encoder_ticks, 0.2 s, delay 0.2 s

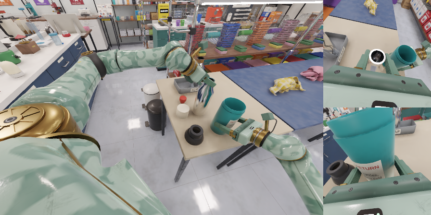R joints 55 20 -50 84 -103 49 -62, 591 49 65, 25 91 -32, 96 -26 0, 85. L joints 95 59 -78 111 -122 50 8, 620 178 204, 65 -51 -56, -61 -79 0, 41. Torso joints 232. Base. Camera 172 55 466, 51 47 -72, 68 -74 0
2678,2272,1483,3008,881,2604,1341,85,3126,2714,1162,3315,656,2612,2142,41,232,0,0,2048

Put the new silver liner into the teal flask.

2678,2272,1483,3007,881,2604,1341,75,3225,2691,1191,3295,715,2719,2098,37,233,0,0,2048
